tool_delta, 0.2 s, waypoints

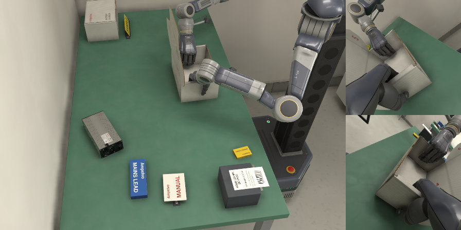R 70 999 1298, -5 100 5, 17 6 -98, 4, tips 15 33 124, 20 52 124, 4 53 124, -13 52 122, -28 52 109. L 115 972 1062, 0 100 1, 15 1 -99, 3, tips 14 -38 122, 18 -55 125, 4 -56 124, -13 -57 121, -28 -56 109. Base. Camera 1019, -1 72 69, 100 1 0

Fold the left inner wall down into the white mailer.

R503498514500505501496t502521492i500492497m500496498r501495499l501499500 L499503519499500499497t503484494i502512495m501507496r500502499l501502499 B500500500
